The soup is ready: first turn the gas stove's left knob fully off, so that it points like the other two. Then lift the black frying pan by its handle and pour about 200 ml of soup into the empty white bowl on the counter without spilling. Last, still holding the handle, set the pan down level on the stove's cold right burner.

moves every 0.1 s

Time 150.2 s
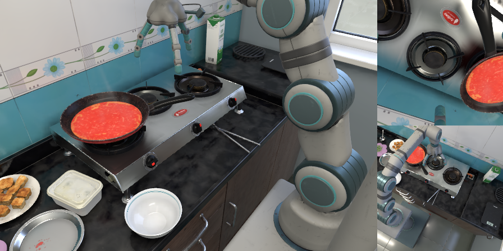C537 R483596475500600500437500423184t500394679i591553679m409553679e547535390

Rt500501500i499500500m501500500
R499500499500500502500t500512500i490494500m510494500
R496499498500501505500
R492498497500502509500t500510499i491495499m509495499
R488497495500503514500t500507499i491495499m509495499
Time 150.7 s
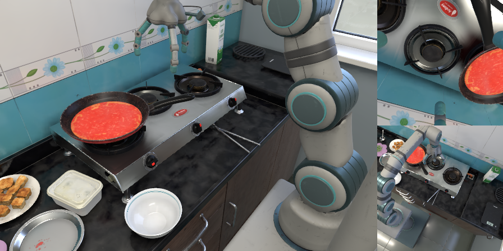C537 R480596474490599500435493424164t500408679i579546679m421546679e550534389

R484495492501505519500t500506500i490494500m510494500
R481492490501506523500t500506500i490494500m510494500
R480489489501507524500t500506500i489494500m511494500
R479486488501508525500t500507500i490494500m510494500
R479483486501509525500t500508500i490494500m510494500
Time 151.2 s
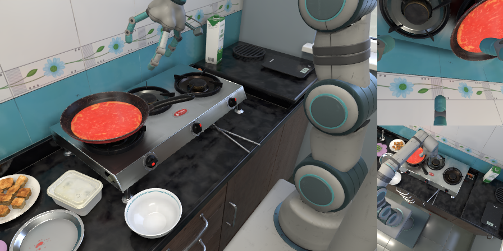C537 R468590469450586506435466432131t500419679i563536679m437536679e562528378

R480481485501509524500t500509500i490494500m510494500
R480479483501510524500t500509500i490494500m510494500
R481477481500511524500t500509500i490494500m510494500
R483477478499511523500t500509500i490494500m510494500
R485478475499511523500t500510500i490494500m510494500
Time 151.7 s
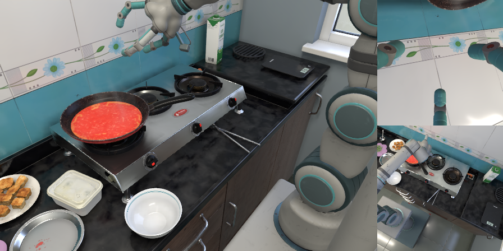C537 R457577459420557519443439445098t500434679i548527679m452527679e576525363

R488479471498512522500t500512500i490494500m510494500
R492481468496512522500t500512500i489494500m511494500
R496487464494513521500t500512500i489494500m511494500
R500493460493513520500t500512500i495497500m505497500
R505499461492512516500t500512500i495497500m505497500
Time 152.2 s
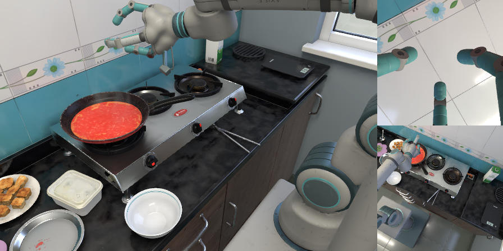C537 R454569440411526537461415464064t500453679i534520679m466520679e594527349

R508506466491510512500t500512500
R509508469492508510500t500502499i494497498m506497498
R511512470492508508500t500503500i499499500m501499500
R514517469491508507500t500506498i493496497m507496497e529516495
R516521468490508506500t500515495i484491493m516491493e530519498
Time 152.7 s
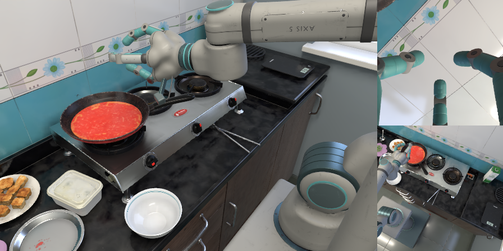C537 R461575423415518549471405486045t500465677i527516677m473516677e611535344

R519526467490507504500t500501500i499499500m501499500e532519505
R523535464488507502500i507504503m493504503e534518512
R527541463487508501500t500494503e533518517
R529543465488507499500e530517521
R529545468489506496500e525515522
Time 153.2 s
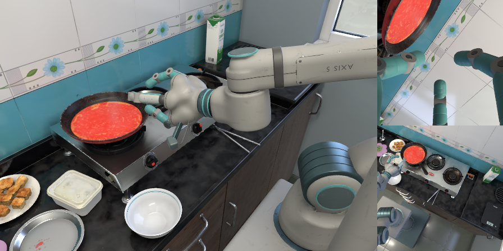C537 R475596404422527556474404510051t500464678i530517678m470517678e629545352

R530545470489506495500
R529545473490505494500
R527544477492504494500e513515521
R521544483493503495500e506516517
R513545489495502496500e496511512
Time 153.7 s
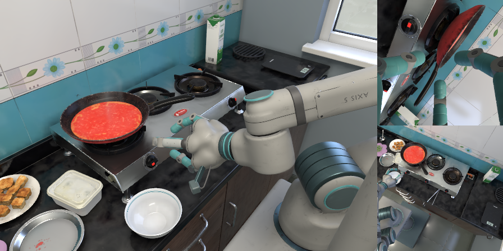C537 R490622392430543557467410527051t500464679i530517678m470517678e638554365

R506544495497501497500e486501508
R500539499498501498500
R498532502
R498522502
R498512501
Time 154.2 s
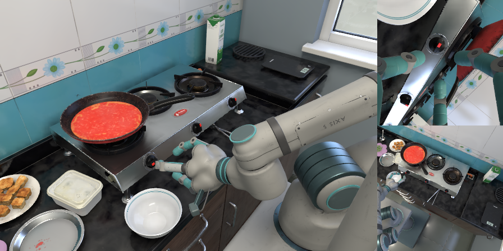C537 R490639392432546557465411529051t500464679i530517678m470517678e628553367

hold
hold
hold
R500500500
R499501501
R496503504
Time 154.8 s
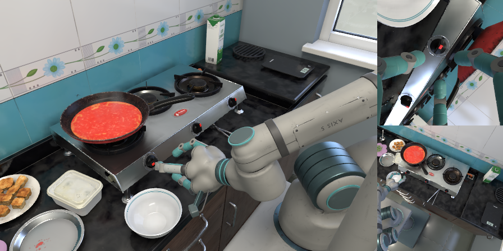C537 R490640392432546557465411529051t500464679i530517678m470517678e627552367

R491505510
R486509515
R483512518
R482513520
R482512518
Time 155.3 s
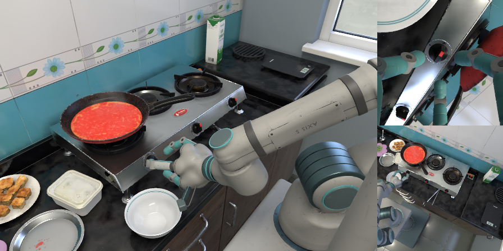C537 R482645401432546557465411530051t500464679i530517678m470517678e614549361

R485511515
R489508511
R492504506
R495502503
hold
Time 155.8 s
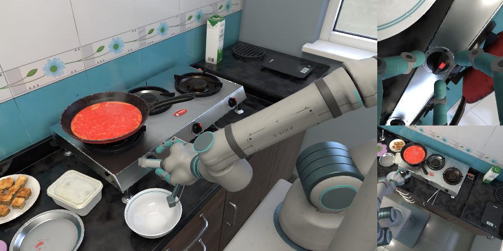C537 R476649406432546557465411529051t500464679i530517678m470517678e605549359

hold
hold
Rt500504500i497498500m503498500
Rt500511500i490495500m510495500
Rt500511500i490495500m510495500
Rt500512500i490494500m510494500
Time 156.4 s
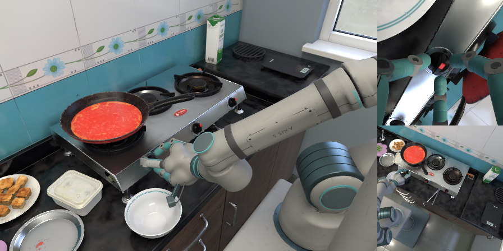C537 R476649406432546557465411529031t500475679i522513679m478513679e605549359

Rt500511500i490494500m510494500
Rt500505498i493496497m507496497
Rt500503500i497498500m503498500
Rt500506498i494496497m506496497
Rt500513494i485490491m516490491
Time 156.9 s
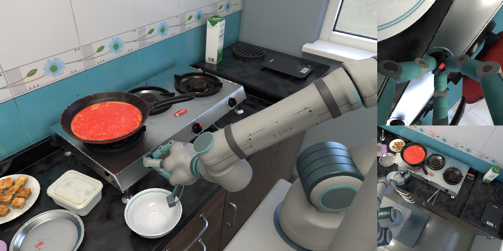C537 R476649406432546557465411529014t500483678i514509678m486509678e605549359

Rt500520489i476485482m525485482
Rt500516490i482487486m518487486
Rt500515492i488489491m512489491
Rt500513493i490490492m510490492
Rt500512493i491490493m508490493
Rt500512494i493491494m507490494
R500500501499500501500t500511495i494491495m506491495
R500500501493504506500m505491495e506507498
R500500501486510512500t500510495i495491496e509511497
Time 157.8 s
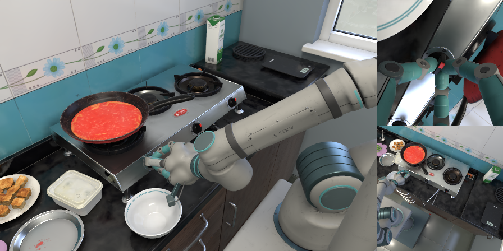C537 R476649406431546556469411534005t500485678i509507676m492508676e606550359

R500500501479514518500t500509495i496492496m503491496
R500499501474517522500i496494497m501490497e507509497
R500499501470520525500t500508495i496496497m498489498
R499499501467522527500i496498498m496487499
R499498501466523529500i496500498m494487499
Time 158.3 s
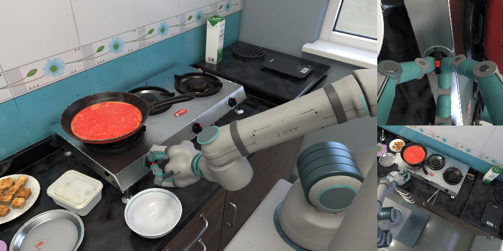C537 R477649406432546557520438575007t500484678i511503676m496511675e611556357

R499498501465524530500t501510495i495500498m495486498e516525492
R499498501465523530500t501511495i491498495m495485498e514524492
R499497502467522529500t501512494i490497494e509514494
R499497502469521527500t501512494m496485498e503505497
R499496502471520525500t501512494i491497495e501501499
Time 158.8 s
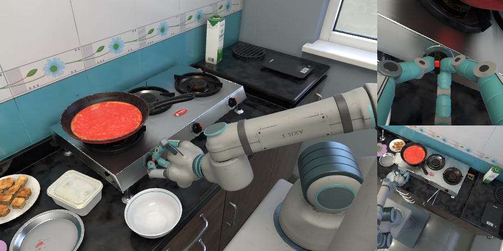C537 R477650406431546556567512573006t500483678i510503675m496510675e616565354

R499496503475518522500e500500499
R499496503479515518500t501512494m496486498e500500499
R499495503487510512500t501513494e500500499
R499495504495505506500t501512494
Rt501512494i492498496m495486498
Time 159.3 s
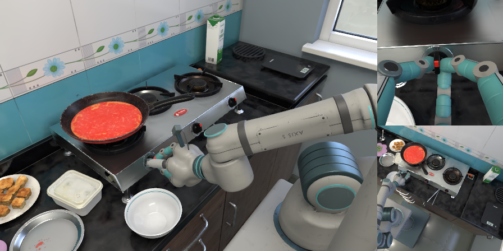C537 R478651406431546556572549549007t500483678i510503675m496511675e617565354

Rt501512494
Rt501510495i493499497m496489499
Rt500504498i497499499m499496500
Rt500499500i501500500m499500500
Rt500497500i503501500m497501500
Rt500496500i504503500m496502500
Rt500488499i513509501m482506501
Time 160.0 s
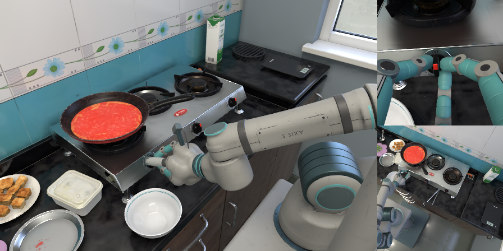C537 R477650407431546556572549548012t500478679i512504676m494513675e617565354

Rt500474499i524516503m468513502
Rt500470499i532520503m453520500
Rt500476500i526517502m466514501
Rt500488500m485505501
Rm499499502
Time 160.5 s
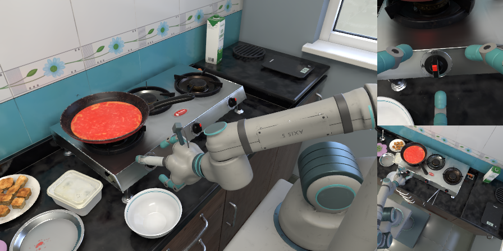C537 R477649407431545557572550548096t500443679i547527679m447531678e617565354

Ri503502500m503498501
hold
hold
hold
R503498498501499499500
R506495495503499497500e504492503
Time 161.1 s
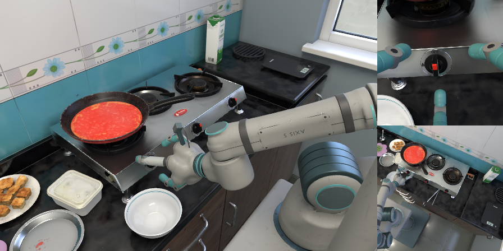C537 R478649406431546557572548549096t500442679i550529679m450529679e617565354

R510491491506498495500e508486508
R515487488509496493500e512483511
R517483491513494490500e512479511
R516480497517493487500e508475510
R512478507520492485500e505478504
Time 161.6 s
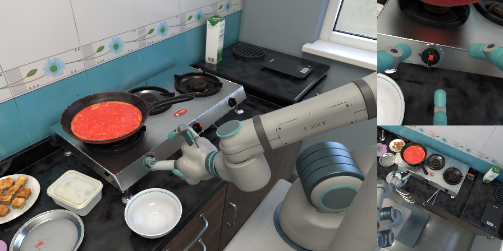C537 R486640403433544560573521565096t500442679i550529679m450529679e623555359

R509478516523491483500
R507478522525490481500
R505478525526490481500e503493486
R505477527526490481500e503496484
R505477527526489481500
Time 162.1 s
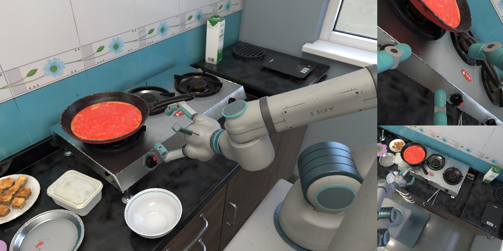C537 R490628416435536566555463575096t500442679i550529679m450529679e625549352

R505479527526489481500
R505481528526490481500e499502481
R504483529526490481500
R503487530526489481500
R502492529524490483500
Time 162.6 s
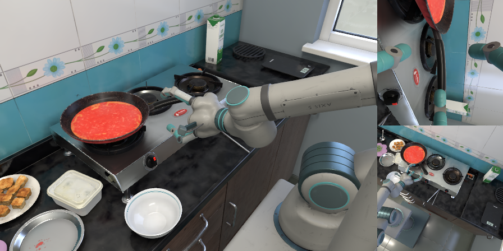C537 R491619431432528568522420556096t500442679i550529679m450529679e622548342

R501495526521492486500
R500497519515495490500
R501498512510497493500
R500499506505498496500
R500500502
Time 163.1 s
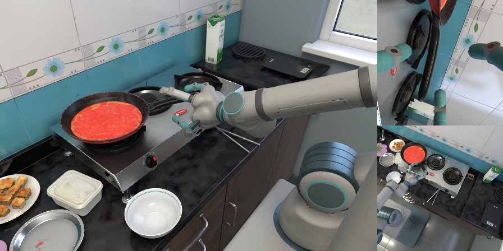C537 R492617440430524567501406534096t500442679i550529679m450529679e617548340

hold
R500500500500501501500
hold
hold
R496501503
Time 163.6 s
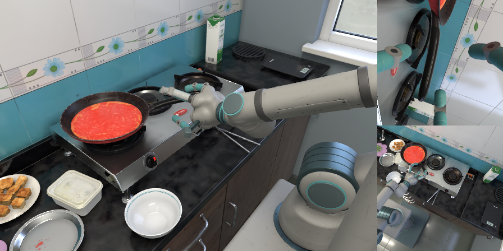C537 R491617440430523568502406534096t500442679i550529679m450529679e617548340

R491502508500499500500
R485504514
R481506518500499500500e473500512
R478507521
R476507522
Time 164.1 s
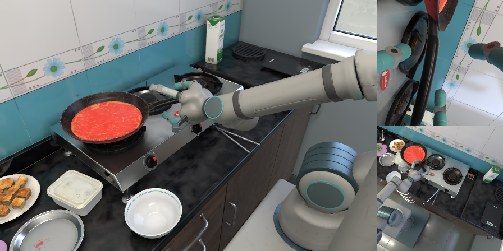C537 R481620449429524566501406534096t500442679i550529679m450529679e604547346

R476508522
R478508521
R481506519
R484505515
R489503510
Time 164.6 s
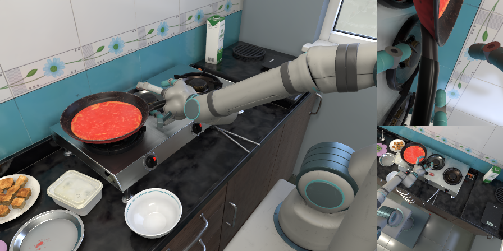C537 R471624459429524566501406535096t500442679i550529679m450529679e588547355

R494501506
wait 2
R500500500
hold
Rt500514500
Rt500508504
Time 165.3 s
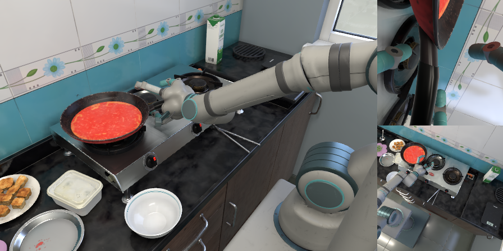C537 R470624460429523567501406534094t500445679i550529679m450529679e586547356

Rt500511502
Rt500513501
Rt500516499
Rt500516498
Rt500517497
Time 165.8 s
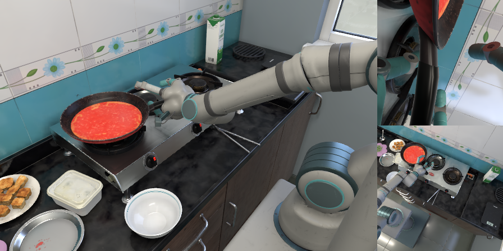C537 R470624460429523567501406534080t500466681i550529679m450529679e586547356

Rt500517496
Rt500517495
Rt500517494
Rt500516493
Rt500516493
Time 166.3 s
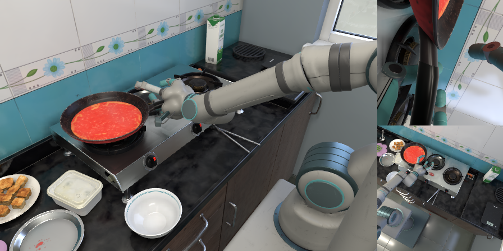C537 R470624460429523567501406534060t500496672i550529679m450529679e586547356

Rt500514493
hold
Rt500504496
R500499500499500501500t500501497
R500499500498500502500
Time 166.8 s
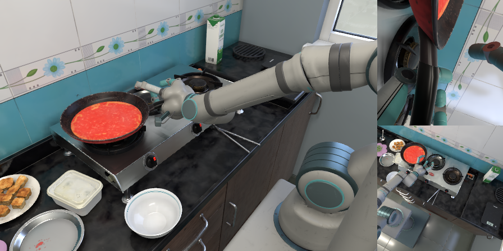C537 R470624460429523566502406535064t500510664i550529679m450529679e586547356

R500499500497501503500t500500498
R500499501496501503500t500501497
R499498501496501504500t500502497
R500498501495501505500t500502496
R500498500494501505500t500502496
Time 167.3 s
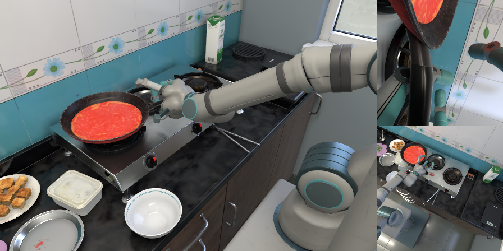C537 R470624461428523566509410542066t500512659i550529679m450529679e586548356

R500498501494502505500t500502496
R500498501494502505500t500502497
R500497500495501505500t500502496
R499495500496501505500t500501497
R499493501496501504500t500501497
